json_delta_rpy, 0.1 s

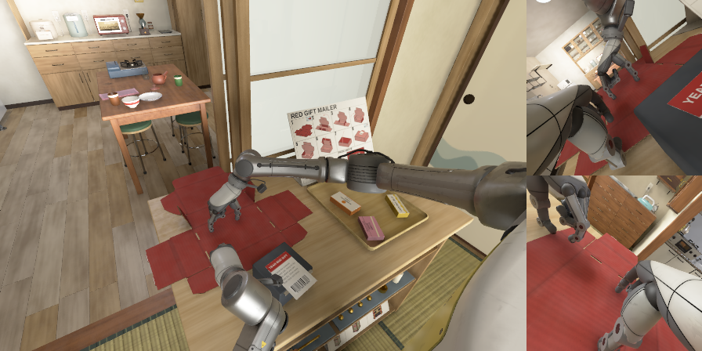R 687 26 18, 0 0 -100, 2 100 0, 55, tips 11 2 134, 15 98 135, 7 47 77, -11 44 69. L 526 96 21, 34 -4 -94, -94 9 -34, 16, tips 17 -31 121, 17 -79 124, 6 -47 81, -11 -43 72. Base. Camera 130 242 667, 66 -44 -60, -54 -84 1

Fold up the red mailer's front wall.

{"left": {"position": {"x": -0.2, "y": -0.4, "z": 0.1}, "grip": 0.21, "thumb": {"thumb_x": -0.5, "thumb_y": 3.0, "thumb_z": 1.2}}}
